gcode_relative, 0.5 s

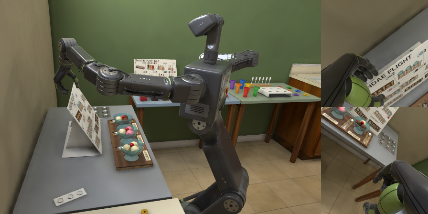R 240 -423 235, 0 0 -100, 81 58 0, 29, tips 15 16 125, 15 77 126, 6 43 74, -10 40 66, -22 39 59. L 609 270 333, -24 -44 -87, -80 -42 43, 42, tips 15 -19 124, 21 -75 125, 4 -75 125, -12 -76 122, -27 -78 109. Base. Camera -216 1128 722, 35 -86 -38, -91 -41 8

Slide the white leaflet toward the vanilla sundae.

T1 G91 G1 X0.1 Y0.7 Z0.2 A0.0 B0.0 C0.0 S28.8
T2 G91 G1 X8.4 Y32.4 Z-38.0 A-4.1 B1.8 C9.8 S41.7
